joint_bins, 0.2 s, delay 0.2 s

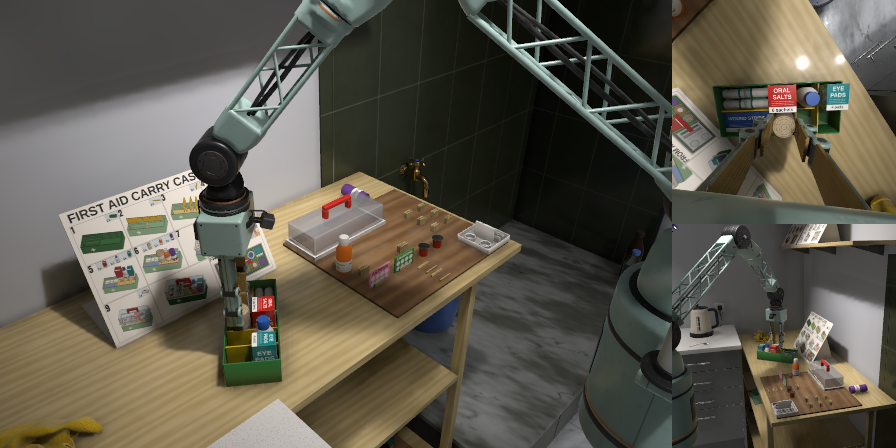R joints -41 48 93 0 39 -3, 667 549 101, 0 0 -100, -69 72 0, 42. Torso joints 165. Camera -123 1015 847, 62 -58 -52, -69 -73 0

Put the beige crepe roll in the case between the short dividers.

128 128 128 128 128 128 76 128
